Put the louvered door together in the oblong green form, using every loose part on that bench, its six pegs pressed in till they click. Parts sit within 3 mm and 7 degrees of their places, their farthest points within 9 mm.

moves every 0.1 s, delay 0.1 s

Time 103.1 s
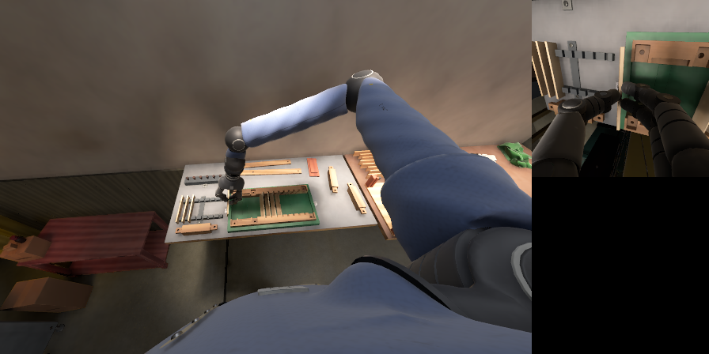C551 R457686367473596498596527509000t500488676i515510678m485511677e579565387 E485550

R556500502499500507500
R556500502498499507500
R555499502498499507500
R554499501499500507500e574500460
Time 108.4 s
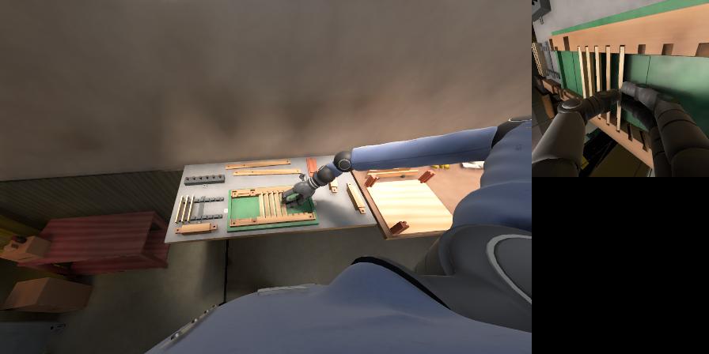C551 R525699371439579495579561506001t500487676i515511678m485511677e661571338 E485550

R500498499t500498500i500502500m500502500
R501496499t500497499i500503499m500503499
R503493499t500498499
R507489500i500503500m500502500
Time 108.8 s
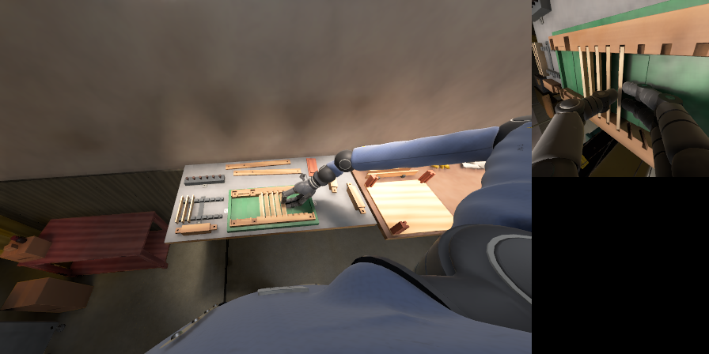C551 R526698370439579495579561506007t500484676i515513678m485514677e662570337 E485550

R510484500t500499501m500502501
R504477500501500498500t500499501i500502501m500502501
R493474498501500497500t500499501
R472480497500500495500
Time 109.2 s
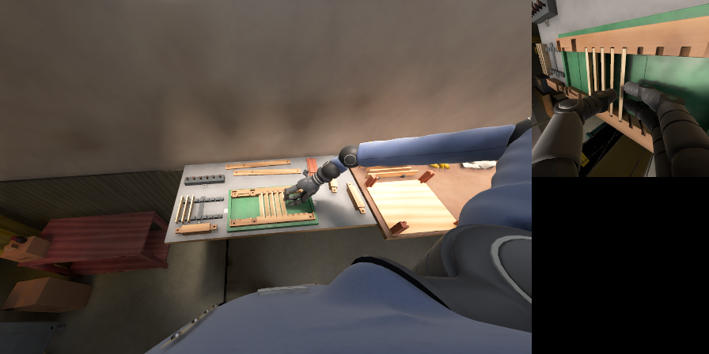C551 R528691371440580496580560506011t500483676i515516678m485516678e665567334 E485550

R455489497500500494500i500501500e468500538
R444495497500499493500
R444497498501499492500
R445498496501500492500
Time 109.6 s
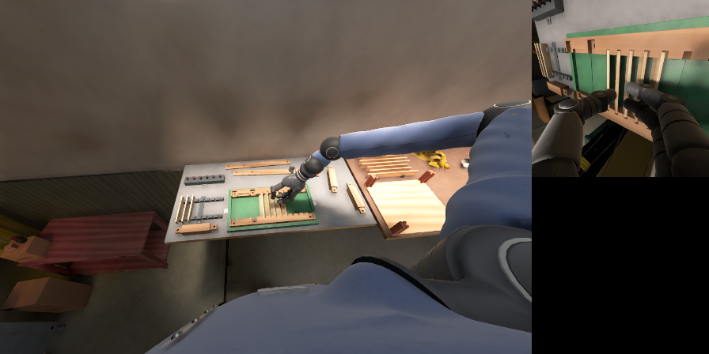C551 R510687370447585496584553507012t500482677i515517678m485516678e653567347 E485550

R445497495501500493500
R445498495501500493500e439501544
R445498496501500493500
R444498496501500492500
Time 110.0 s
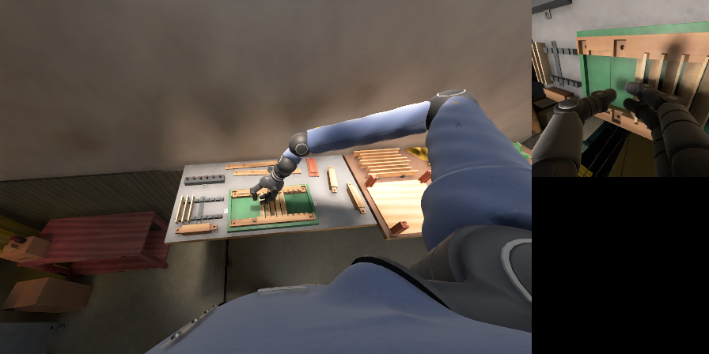C551 R488687369456590497589544507012t500482677i515517678m485516678e630569366 E485550

R445499496501500492500
R445498496502500493500e427496530
R445497496502500493500
R445497496501500493500
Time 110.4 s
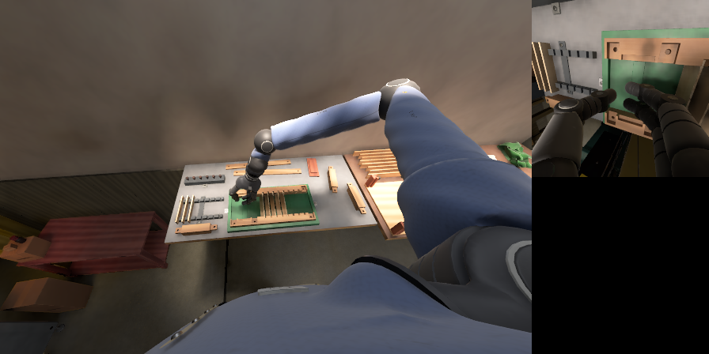C551 R466687368465594498593535508012t500482677i515517678m485516678e600568381 E485550

R445497496501500493500
R445498496501500492500
R445499495501500492500
R444499495501500493500e422495502
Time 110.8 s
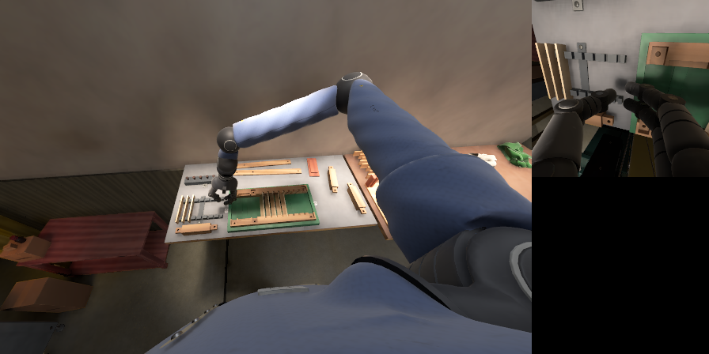C551 R443687367476597498597524508012t500482677i515517678m485516678e568566388 E485550

R445498496502500493500
R446497496502500493500
R446499495501500493500
R448501496501500493500
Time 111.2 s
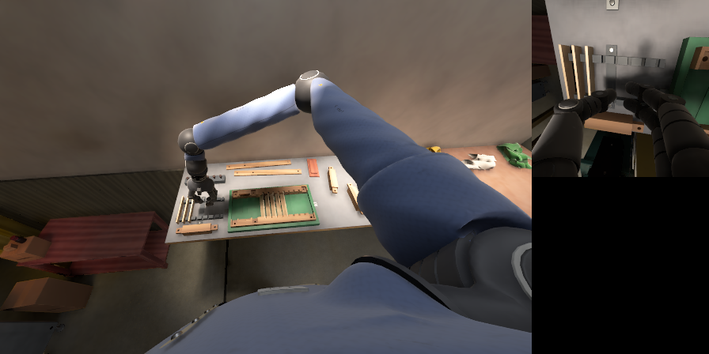C551 R422688365486599499599514509012t500482677i515517678m485516678e536565388 E485550

R453504497501500494500
R468510497501500496500
R484514498501500498500
R496510499
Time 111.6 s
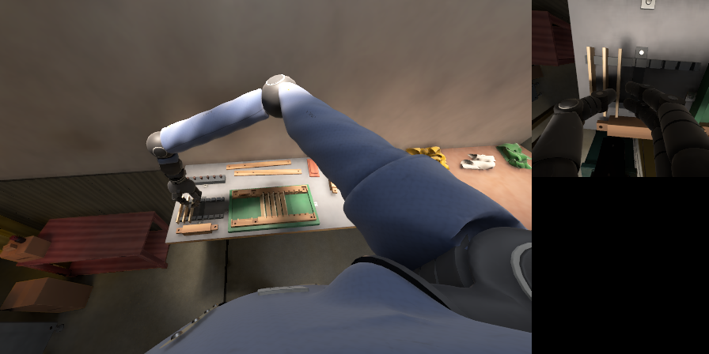C551 R406691365494600499599506509012t500482677i515517678m485516678e512566382 E485550

R500503499501500500500
hold
hold
R499504498
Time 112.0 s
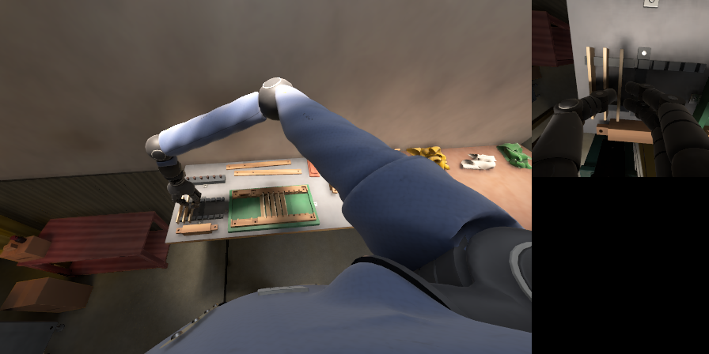C551 R405693365494600500599506509012t500482677i515517678m485516678e509567381 E485550

R498510498
R498512498
R499509499
R500507499
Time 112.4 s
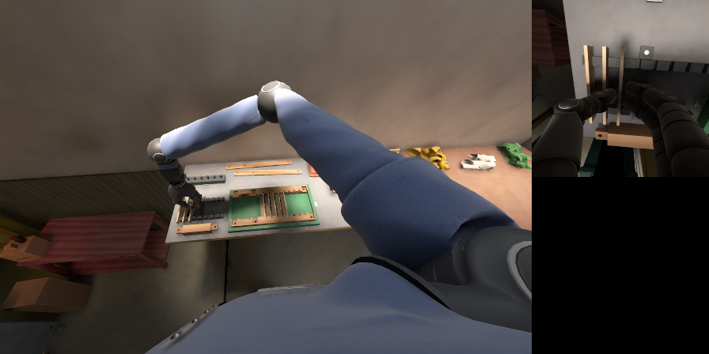C551 R405697365494600500599506509012t500482677i515517678m485516678e508570380 E485550

R500507499
hold
hold
hold
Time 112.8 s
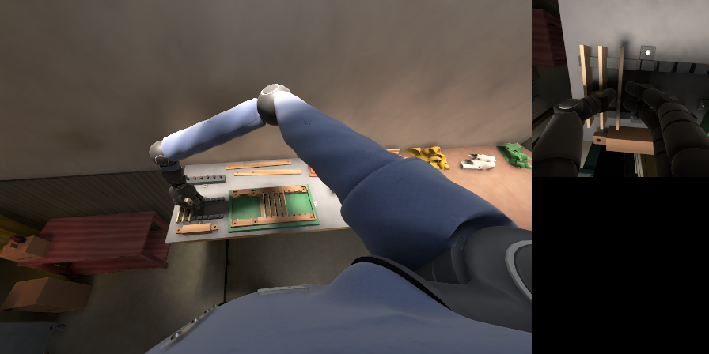C551 R405700365494600500599506509012t500482677i515517678m485516678e508572380 E485550

Rt500501500i500499500m500499500
Rt500505500i500495500m500495500
Rt500505500
Rt500505500i500495500m500495500
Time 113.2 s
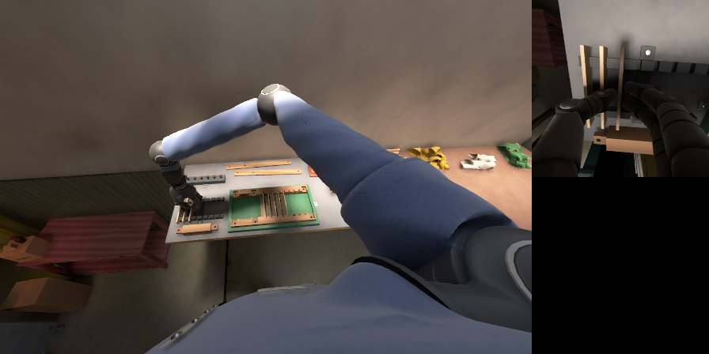C551 R405699365494600500599506509006t500485677i515514678m485514678e508572380 E485550

Rt500501500i500494500m500499500
Rt500502499i500499499m500499499
Rt500511495i500492496m500492496
Rt500521490i500486493m500485493
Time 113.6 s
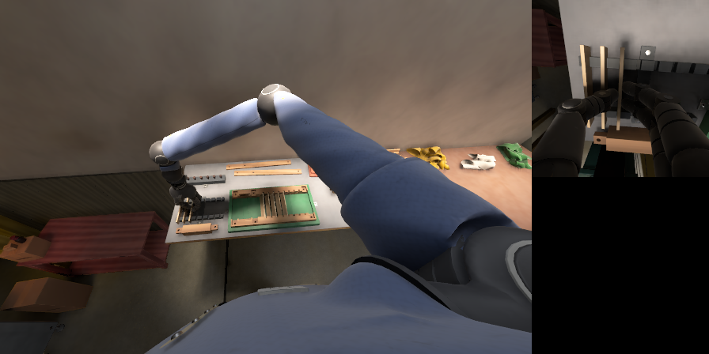C551 R405699365494600500599506509003t500486677i515512678m485512678e508571380 E485550

Rt500525487i500482492m500481492
R500493498i500482491
R500482498
R505473499500500501500
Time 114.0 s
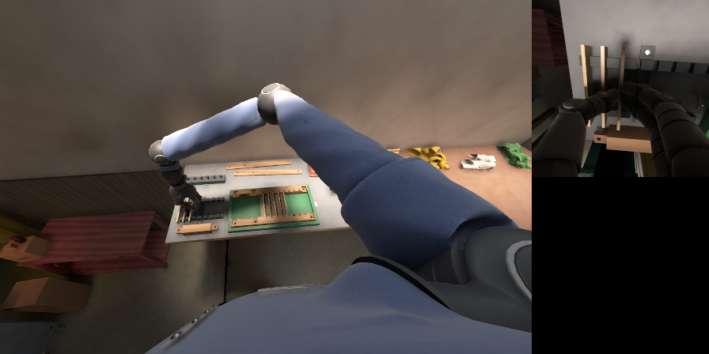C551 R405698364494600500599506509000t500488676i515511678m485511678e508571380 E485550

R513469500500500502500i500482492
R528475501500500504500
R543486501499500505500
R554496502499500506500e569498515
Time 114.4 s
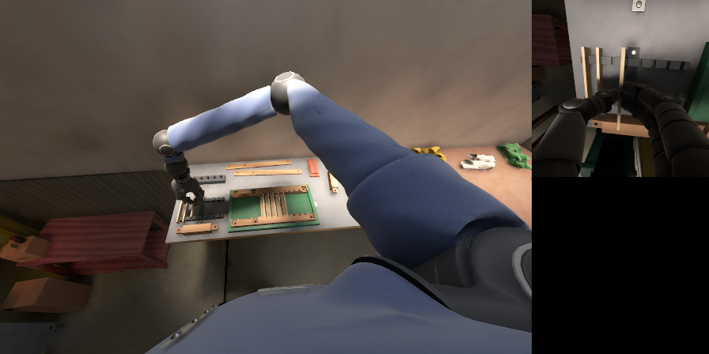C551 R413687365490599501599510509000t500488676i515511678m485511678e518565384 E485550

R557499503498500506500e574500512
R558499502498499506500
R556500501498499506500
R556500501499500506500
